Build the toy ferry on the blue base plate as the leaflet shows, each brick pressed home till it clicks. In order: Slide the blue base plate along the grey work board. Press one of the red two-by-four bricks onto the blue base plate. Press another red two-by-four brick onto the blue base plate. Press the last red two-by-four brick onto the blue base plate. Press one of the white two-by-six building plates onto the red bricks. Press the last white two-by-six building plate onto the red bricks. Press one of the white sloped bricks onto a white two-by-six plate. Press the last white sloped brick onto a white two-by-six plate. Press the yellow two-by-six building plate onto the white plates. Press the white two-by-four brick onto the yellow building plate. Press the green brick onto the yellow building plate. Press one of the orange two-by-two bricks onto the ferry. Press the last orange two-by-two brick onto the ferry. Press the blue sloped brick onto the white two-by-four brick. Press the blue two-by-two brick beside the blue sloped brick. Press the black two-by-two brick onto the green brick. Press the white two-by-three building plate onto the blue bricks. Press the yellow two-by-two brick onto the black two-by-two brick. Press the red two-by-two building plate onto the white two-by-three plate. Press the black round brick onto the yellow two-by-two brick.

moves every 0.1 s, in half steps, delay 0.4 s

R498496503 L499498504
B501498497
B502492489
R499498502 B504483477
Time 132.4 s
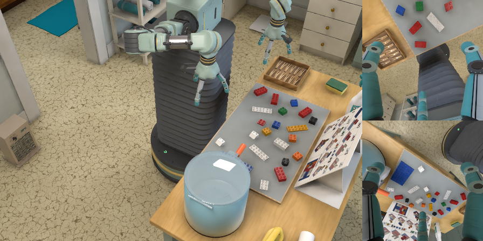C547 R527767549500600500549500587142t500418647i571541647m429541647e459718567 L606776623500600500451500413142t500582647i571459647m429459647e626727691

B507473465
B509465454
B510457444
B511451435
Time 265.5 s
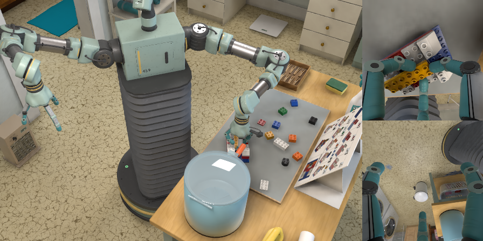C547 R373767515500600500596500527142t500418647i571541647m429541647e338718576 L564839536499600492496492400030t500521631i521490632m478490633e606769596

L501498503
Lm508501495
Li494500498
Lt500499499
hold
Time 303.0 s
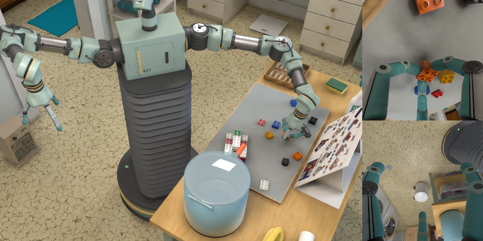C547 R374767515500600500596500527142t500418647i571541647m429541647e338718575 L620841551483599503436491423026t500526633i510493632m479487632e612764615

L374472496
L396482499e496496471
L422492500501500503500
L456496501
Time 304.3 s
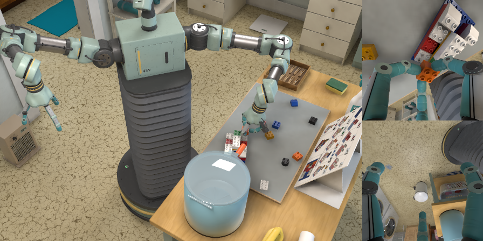C547 R374767515500600500596500527142t500418647i571541647m429541647e338718575 L575830549480598503437490423025t500526633i509494632m479486633e612762613

hold
L503512499499502502500
L506524499499502504500
L506534499
L503534499
L499528502
L499522502i495502497m508509494
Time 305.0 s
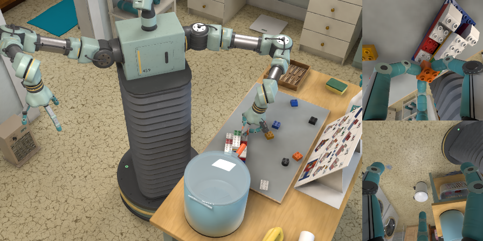C547 R374767515500600500596500527142t500418647i571541647m429541647e338718575 L575831549480598503437489423025t500526633i509494632m479486632e612762613

L498512503
L496506502
L495502504
L497500505
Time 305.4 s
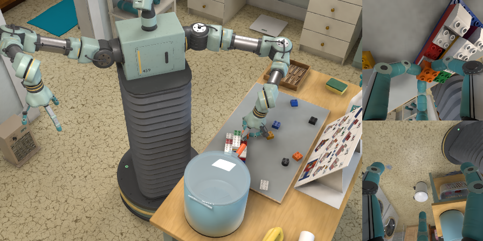C547 R374767515500600500596500527142t500418647i571541647m429541647e338718575 L576837549478597503437488423025t500526633i509494632m479486632e611765612

L497500505
L498500503
L497500501
L500500500
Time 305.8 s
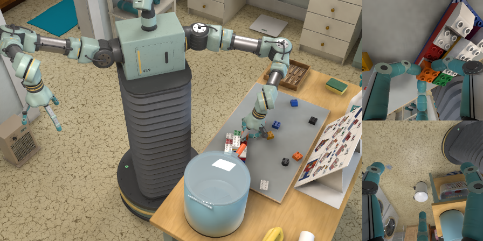C547 R374767515500600500596500527142t500418647i571541647m429541647e338718575 L575838549478598503437488423025t500526633i509494632m479486632e611765612

L502500501t500492495i496502498m507510494
hold
hold
L501502503
L501504503
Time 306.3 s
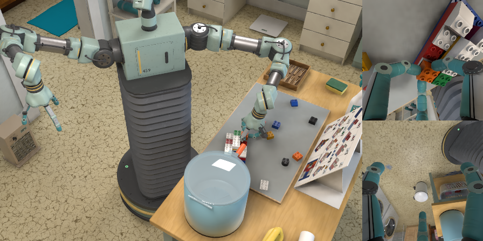C547 R374767515500600500596500527142t500418647i571541647m429541647e338718575 L575838549478598503437488423025t500526633i509493632m479486632e611765612

L501508503
hold
hold
L499506502
hold
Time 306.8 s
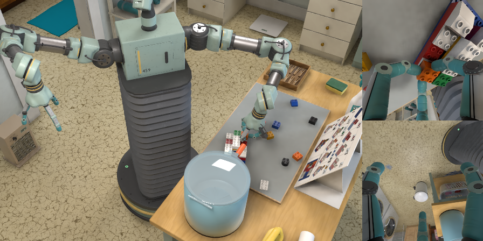C547 R373767515500600500596500527142t500418647i571541647m429541647e338718575 L575839549478598503437488423025t500526632i509494632m479487632e611765612

hold
L501502503t500496498i499501499m504505497
L501496503t500500501i500501500m501500500
L501484503t500502500i501499500m499499500
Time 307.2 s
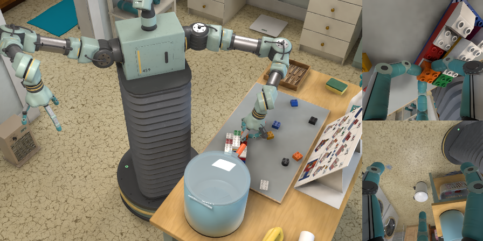C547 R373767515500600500596500527142t500418647i571541647m429541647e338718575 L575839549478597503437488423025t500526632i509494632m478487632e611766612

L499468504498498499500t500503500i503498500m498499500
L499456509499488494500t500504500i504498500m496498500
L496452517498476489500t500507500i511494500m493497503
L495466525501456481500t500503500i515492501m496498501
L492482533503442475500t500501500m499500500
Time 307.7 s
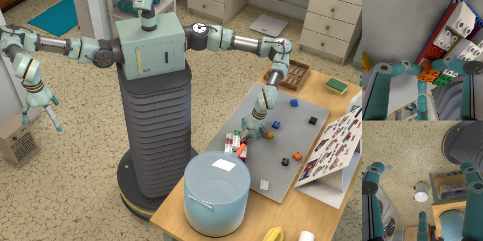C547 R374767515500600500596500527142t500418647i571541647m429541647e338718575 L575838549478597503437488423027t500527632i509493632m478486632e611765612

L491496538506430470500i508496501
L491500535508432471500t500498500
L493506524505450479500i502500500
L497508512
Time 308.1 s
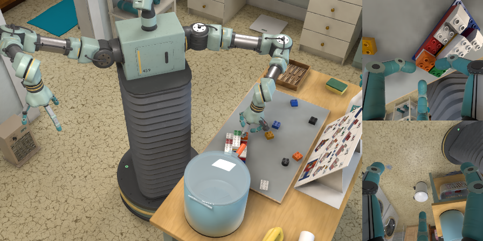C547 R374767515500600500596500527142t500418647i571541647m429541647e338718575 L575832551485599499450492414043t500532632i520487632m473484634e612763615

L499512504
L501516503500502500500
L501520503
L501526503
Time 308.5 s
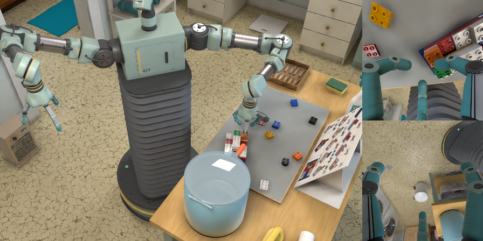C547 R374767515500600500596500527142t500418647i571541647m429541647e338718575 L574832556501600500483500401044t500530632i526485633m474484633e612763615

L500528500
L500528500t500501501
L501526503502500501500t500501502
Lt500502504
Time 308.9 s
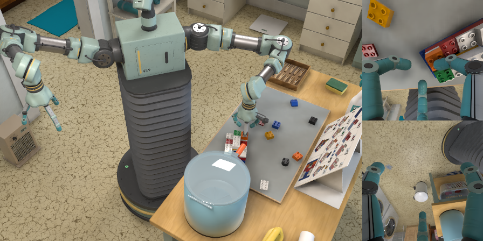C547 R374767515500600500596500527142t500418647i571541647m429541647e338718575 L574835557501600500483500402045t500530632i526485633m474484633e612764615

Lt500504506
Lt500505507
hold
Lt500507508
